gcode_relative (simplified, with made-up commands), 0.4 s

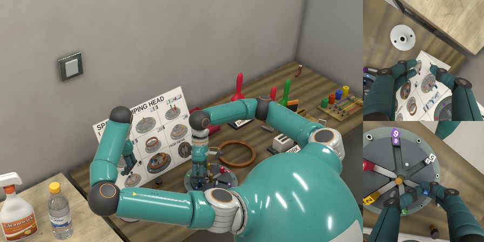R 371 60 851, -28 12 -95, -54 80 26, 0, tips 0 -10 145, 12 1 144, -12 14 147. L 504 319 959, 12 2 -99, 85 51 12, 26, tips 0 22 145, 12 -21 147, -12 -22 146. Base. Camera -616 921 2172, 62 -48 -63, -60 -80 2

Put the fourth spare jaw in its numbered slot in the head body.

T1 G91 G1 X0.1 Y-0.1 Z7.9 A0.0 B0.0 C0.0 S22.3
T1 M100 (thumb) 0.0 -14.4 0.7
T1 M100 (index) 0.0 16.8 2.1
T1 M100 (middle) 0.0 13.5 -0.1
T2 G91 G1 X0.0 Y0.0 Z0.0 A0.0 B0.0 C0.0 S26.0
